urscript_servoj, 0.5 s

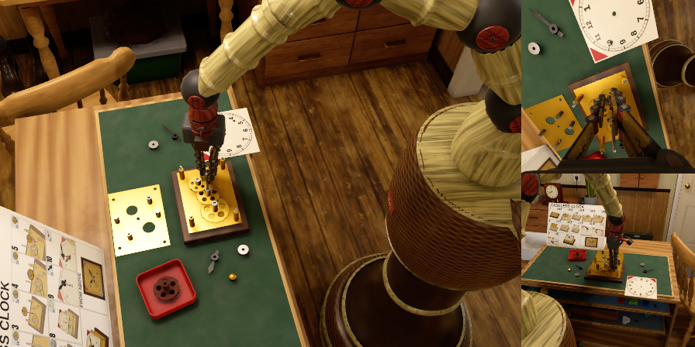R joints 8 34 31 79 3 36 -95, 653 -76 89, 0 3 -100, -100 9 0, 11. Torso joints 385. Base. Camera 557 717 1220, -3 -57 -82, -100 1 3
servoj([0.1380, 0.5941, 0.5445, 1.3712, 0.0487, 0.6319, -1.6614])
rq_move(233)
set_torso([0.385])
set_base([0.000, 0.000, 0.0000])

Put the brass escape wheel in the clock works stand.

servoj([0.1279, 0.5866, 0.5509, 1.3801, 0.0367, 0.6164, -1.6425])
rq_move(254)
set_base([0.000, 0.000, -0.0005])
